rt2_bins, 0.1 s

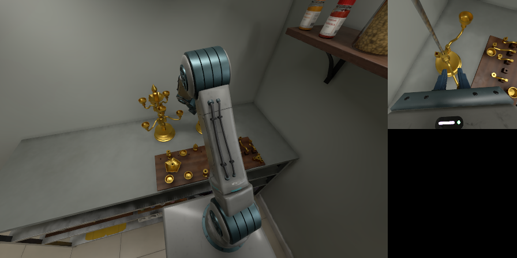R 610 -74 209, 26 -49 -83, -88 -47 0, 25. Base. Camera -1 131 784, 65 -16 -75, -24 -97 0

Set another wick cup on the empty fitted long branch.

0 123 133 130 129 129 105 197 128 128 128
